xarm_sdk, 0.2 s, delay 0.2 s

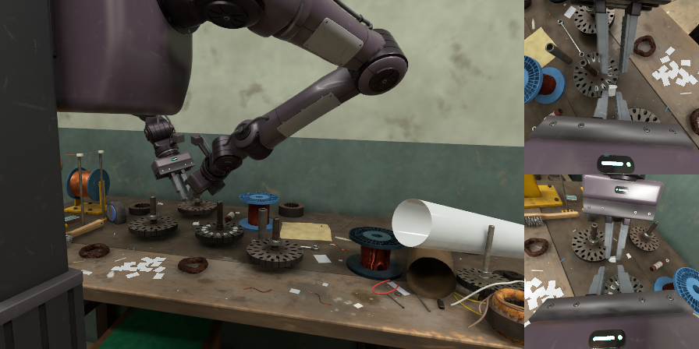R 413 51 911, 41 67 -61, 91 -29 30, 21. L 441 100 894, -9 -51 -86, -87 46 -18, 12. Base. Camera -345 -435 1123, 92 35 -17, 36 -93 3
right.set_servo_cartesian([413.4, 51.1, 910.5, 154.3, -47.0, 91.9])
right.set_gripper_position(162)
left.set_servo_cartesian([441.2, 99.9, 893.5, -168.2, -29.0, -123.4])
left.set_gripper_position(94)
base.move(0.0, 0.0, 0.0)

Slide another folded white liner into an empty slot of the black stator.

right.set_servo_cartesian([413.8, 50.4, 909.9, 154.3, -47.0, 92.0])
left.set_servo_cartesian([436.3, 93.4, 886.7, -169.8, -30.7, -119.7])
left.set_gripper_position(84)
base.move(0.1, 0.1, 0.0)
